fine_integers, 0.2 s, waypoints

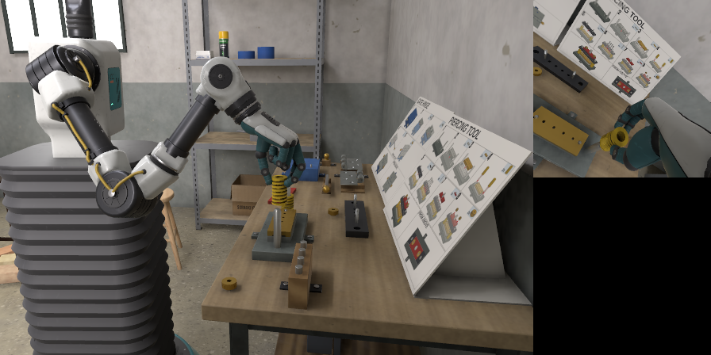R 518 -349 173, 0 0 -100, 99 -15 0, 23, tips 15 28 125, 24 66 125, 6 66 125, -10 43 56, -22 42 51. Base. Camera 507 -1142 411, -2 96 -28, 100 1 -1
51766,-34916,17318,23787,20464,44,2291,1507,2807,12463,2443,6641,12539,593,6555,12493,-1001,4304,5573,-2174,4162,5056,0,0,0

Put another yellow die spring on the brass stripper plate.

51501,-34560,16729,23844,20529,-4,817,1709,4566,11963,2236,5667,12256,586,5725,12157,-1013,4330,5554,-2105,4080,5110,-14,4,-2
